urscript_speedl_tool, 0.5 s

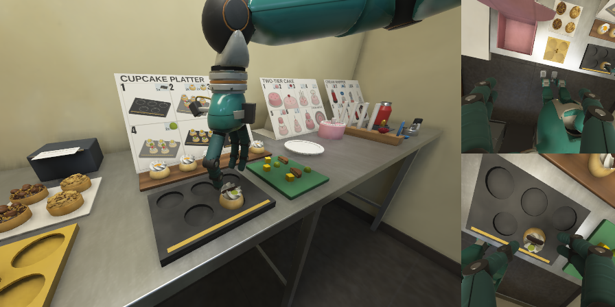R -4 158 266, -1 100 0, 46 0 89, 60, tips 0 -39 145, 12 38 146, -12 38 146. L -341 -178 -17, 1 100 0, 77 -1 63, 126, tips 0 75 145, 12 -74 147, -12 -74 147. Base. Head -39 24. Camera 234, 0 41 91, 100 0 0

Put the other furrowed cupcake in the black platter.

speedl(in_tool([0.161, 0.149, -0.028, 0.01, 0.00, 0.08]), a=5) # right
rq_move(134) # right
set_thumb([0.000, 0.000, 0.000]) # right
set_index([0.000, 0.000, 0.000]) # right
set_middle([0.000, 0.000, 0.000]) # right
speedl(in_tool([0.000, 0.000, 0.000, 0.00, 0.00, 0.00]), a=5) # left
rq_move(0) # left
set_thumb([0.000, 0.000, 0.000]) # left
set_index([0.000, 0.000, 0.000]) # left
set_middle([0.000, 0.000, 0.000]) # left
set_base([0.000, 0.000, 0.000])
set_head([0.00, 0.00])
